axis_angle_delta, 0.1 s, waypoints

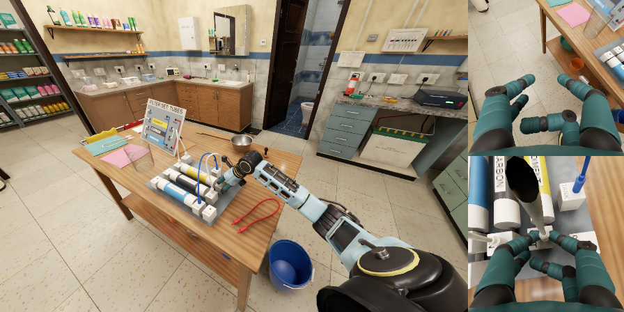R 598 -254 59, 53 23 -82, 37 -93 -2, 8, tips 19 -14 131, 19 10 130, -19 -17 113, -19 -33 131. L 540 376 312, 67 1 -74, 0 -100 -1, 32, tips 19 24 131, 19 -24 131, -19 -37 131, -19 -22 84. Base. Head -29 35. Camera 127 -44 571, 72 -39 -57, -48 -88 0

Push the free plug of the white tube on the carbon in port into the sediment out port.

right position: 0.0 0.0 0.0; rotation: -0.48 -0.86 -0.17 0.1; gripper: 2.7; thumb: 0.0 -1.5 -0.1; index: 0.0 0.6 -0.2; middle: 0.0 -0.2 -0.5; ring: 0.0 -0.4 0.0
left position: 0.0 0.0 0.0; rotation: -0.70 -0.37 0.61 0.4; gripper: 3.3; thumb: 0.0 0.1 0.0; index: 0.0 0.0 -0.1; middle: 0.0 0.0 0.0; ring: 0.0 0.0 0.0
base: 0.0 0.0 0.0
head: 0.2 0.0
